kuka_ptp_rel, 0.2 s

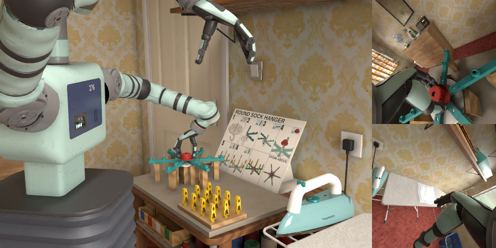R joints 120 69 -76 107 -120 104 -147, 453 -146 538, 0 0 -100, 100 0 0, 81, tips 13 -10 103, 18 89 104, 3 90 105. L joints -1 82 -16 92 134 -138 -127, 221 566 129, 0 0 -100, 100 -6 0, 40, tips 12 -12 104, 18 -64 105, 3 -65 105. Torso joints 335. Base. Camera 534 -905 567, -20 96 -20, 98 20 -3

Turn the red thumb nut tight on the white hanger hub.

R: PTP_REL {A1 0.10, A2 0.06, A3 0.03, A4 0.08, A5 0.02, A6 0.08, A7 0.00}
L: PTP_REL {A1 1.05, A2 1.50, A3 -2.00, A4 -7.30, A5 9.27, A6 5.69, A7 10.09}
L: GRIP(44.7)
